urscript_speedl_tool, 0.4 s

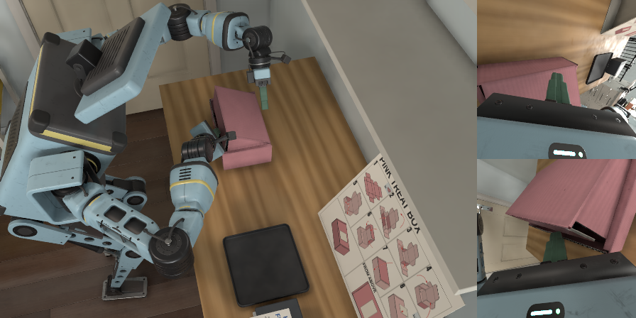R -104 1172 973, 18 57 80, 53 63 -57, 0. L 50 1133 1047, 10 81 -57, 4 -58 -81, 0. Base. Camera 1271, -2 80 59, 100 3 0

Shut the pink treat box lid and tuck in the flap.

speedl(in_tool([0.000, 0.000, 0.000, 0.00, 0.00, 0.00]), a=5) # right
rq_move(255) # right
speedl(in_tool([-0.169, 0.024, -0.090, -0.20, 0.43, 0.03]), a=5) # left
rq_move(255) # left
set_base([0.000, 0.000, 0.000])
